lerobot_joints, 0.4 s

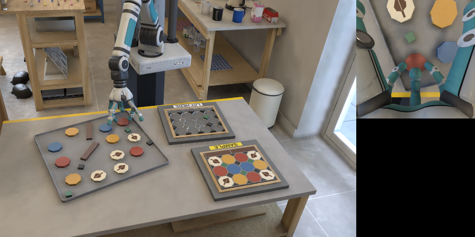R joints 40 21 117 23 26 95, 499 -309 36, 33 -6 -94, -85 -45 -27, 98, tips 0 -119 127, 111 -36 130, 18 25 149, 12 -17 93, -30 -8 149. Torso joints 511. Base. Camera 1755 -686 969, -72 38 -58, 43 90 6
{"j1.pos": 39.6, "j2.pos": 21.5, "j3.pos": 117.4, "j4.pos": 22.7, "j5.pos": 25.5, "j6.pos": 95.0, "grip.pos": 62, "thumb_x.pos": 0.0, "thumb_y.pos": -118.7, "thumb_z.pos": 127.1, "index_x.pos": 111.3, "index_y.pos": -35.8, "index_z.pos": 129.5, "middle_x.pos": 18.3, "middle_y.pos": 25.2, "middle_z.pos": 149.4, "ring_x.pos": 11.9, "ring_y.pos": -16.7, "ring_z.pos": 93.3, "little_x.pos": -30.0, "little_y.pos": -7.9, "little_z.pos": 149.2, "t1.pos": 510.8, "forward.pos": 0.0, "left.pos": 0.0, "turn_left.pos": 0.0}

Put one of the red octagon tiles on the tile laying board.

{"j1.pos": 33.6, "j2.pos": 16.8, "j3.pos": 118.2, "j4.pos": 16.4, "j5.pos": 27.7, "j6.pos": 107.4, "grip.pos": 52, "thumb_x.pos": 0.0, "thumb_y.pos": -118.4, "thumb_z.pos": 127.3, "index_x.pos": 111.6, "index_y.pos": -35.9, "index_z.pos": 129.2, "middle_x.pos": 4.6, "middle_y.pos": 14.0, "middle_z.pos": 142.8, "ring_x.pos": 11.8, "ring_y.pos": -16.7, "ring_z.pos": 93.3, "little_x.pos": -15.2, "little_y.pos": 1.4, "little_z.pos": 142.5, "t1.pos": 510.9, "forward.pos": 0.0, "left.pos": 0.0, "turn_left.pos": 0.0}
